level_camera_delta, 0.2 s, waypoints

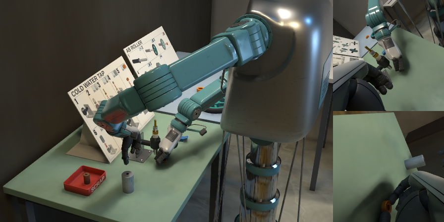R -27 889 1378, -34 92 19, -49 0 -87, 7, tips 18 31 105, 18 62 106, 6 44 71. L -123 764 1221, 0 100 0, -38 0 -93, 51, tips 15 -14 124, 21 -80 125, 4 -80 125. Base. Camera 886, 0 44 90, 100 1 0

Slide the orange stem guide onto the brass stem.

R501502502500500500497t500501499i500497499m500500498 L500500500500500500501t500500500i500500500m500500500 B500500500
